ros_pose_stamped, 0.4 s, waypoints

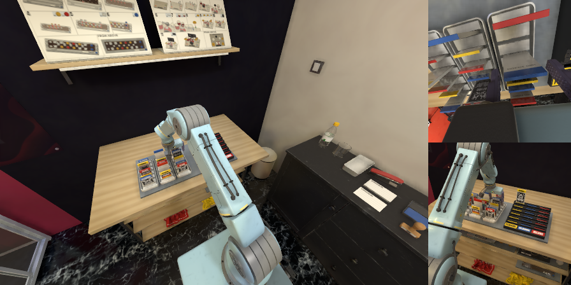R 687 98 119, 17 -1 -99, 0 -100 1, 72. Base. Camera 15 146 739, 67 -35 -65, -46 -89 0
pose: {position: {x: 0.6870, y: 0.0976, z: 0.1188}, orientation: {x: 0.997, y: 0.000, z: 0.083, w: 0.003}}
gripper: {position: 0.0720}
base: {forward: 0.0000, left: 0.0000, turn_left: 0.000}

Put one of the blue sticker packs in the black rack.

pose: {position: {x: 0.6869, y: 0.0954, z: 0.1128}, orientation: {x: 0.996, y: 0.001, z: 0.084, w: 0.004}}
base: {forward: 0.0000, left: 0.0002, turn_left: 0.000}
